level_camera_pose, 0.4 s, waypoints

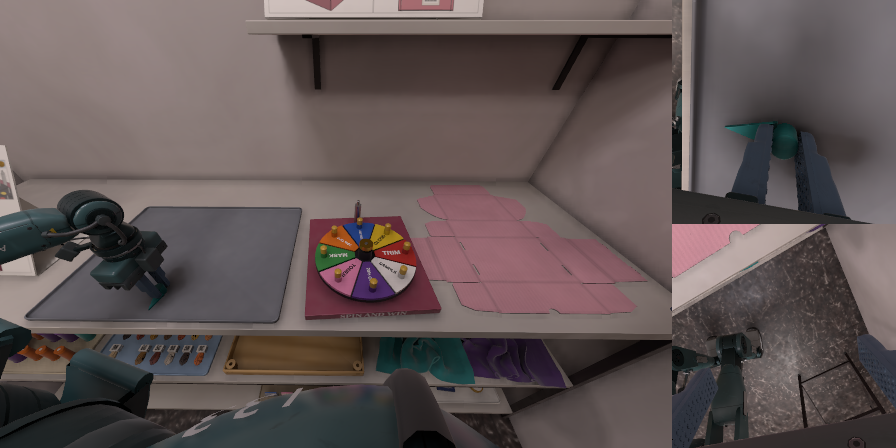R 471 246 118, 0 100 0, 96 0 -27, 110. L -392 425 290, 0 100 1, 5 -1 100, 19. Base. Head 16 40. Camera 1297, 0 64 77, 100 0 0
R618561279500600500596500473110 L402606322500600501505499600019 B500500500 E500500

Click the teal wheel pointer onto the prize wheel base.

L405597324500600501505499600000
